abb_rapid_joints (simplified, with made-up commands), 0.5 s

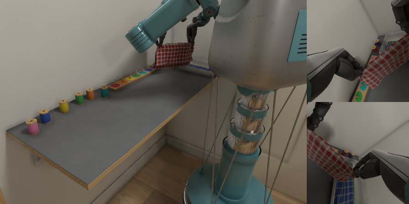R joints 42 -3 -56 97 -4 -97 51, 475 47 176, 7 -3 -100, 100 7 6, 0, tips 14 47 123, 21 54 125, 4 43 123. L joints 29 45 -34 123 24 -81 49, 475 236 176, 7 -3 -100, -100 -3 -7, 0, tips 12 -41 122, 21 -45 124, 3 -47 125. Torso joints 361. Base. Camera -626 704 461, 82 -33 -47, -36 -93 3
T_ROB_R: MoveAbsJ [42.4,-3.4,-55.6,97.3,-4.2,-97.4,50.6], v10, fine, tool0;
T_ROB_R: g_MoveTo 0.0;
T_ROB_R: Set_thumb [14.5,47.4,123.0];
T_ROB_R: Set_index [21.0,54.3,125.1];
T_ROB_R: Set_middle [3.9,42.7,122.8];
T_ROB_L: MoveAbsJ [29.3,45.1,-34.0,122.9,24.3,-81.1,49.1], v10, fine, tool0;
T_ROB_L: g_MoveTo 0.0;
T_ROB_L: Set_thumb [12.3,-40.8,122.4];
T_ROB_L: Set_index [21.4,-45.2,123.9];
T_ROB_L: Set_middle [3.3,-47.5,124.7];
Set_torso [360.8];
Set_base [0.0,0.0,0.0];

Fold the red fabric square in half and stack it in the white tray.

T_ROB_R: MoveAbsJ [42.4,1.0,-57.9,102.4,-8.3,-104.3,57.6], v100, fine, tool0;
T_ROB_R: Set_thumb [20.1,78.9,104.1];
T_ROB_R: Set_index [19.0,31.3,113.5];
T_ROB_R: Set_middle [5.6,35.5,118.1];
T_ROB_L: MoveAbsJ [34.8,39.9,-37.7,115.3,27.5,-71.8,38.8], v150, fine, tool0;
T_ROB_L: Set_thumb [19.8,-71.3,106.4];
T_ROB_L: Set_index [17.3,-23.6,111.3];
T_ROB_L: Set_middle [5.7,-36.5,118.1];
Set_base [-0.1,0.1,0.0];
